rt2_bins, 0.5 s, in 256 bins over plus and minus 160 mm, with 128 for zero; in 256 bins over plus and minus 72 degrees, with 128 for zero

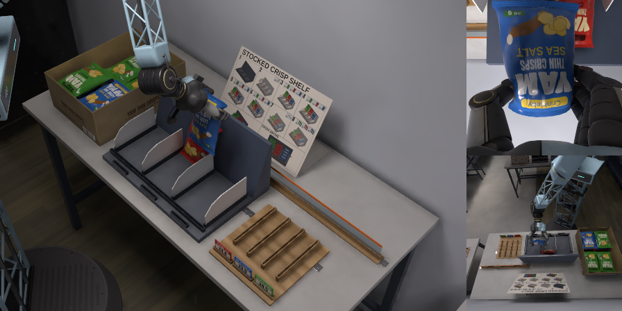R 710 111 270, 58 36 -73, -52 85 1, 76, tips 0 -52 176, 30 47 178, 0 48 178, -30 46 178. Base. Camera 553 -1256 1472, 11 69 -72, 99 -16 0

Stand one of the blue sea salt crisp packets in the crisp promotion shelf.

0 152 73 91 147 121 134 131 128 128 128 128 128 128 128 128 128 128 128 128 128 128 128
